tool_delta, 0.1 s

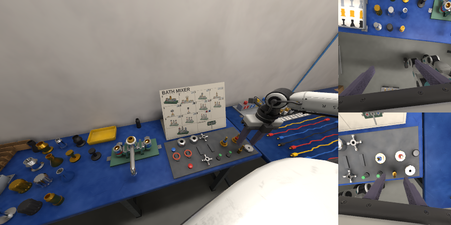R 380 473 332, 0 100 0, 100 0 1, 57. L -436 264 -48, 0 100 0, 87 0 50, 128. Base. Head -30 40. Camera 576, 0 64 77, 100 0 0

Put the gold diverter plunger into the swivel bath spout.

R500500503500500500500 L500500500 E501500
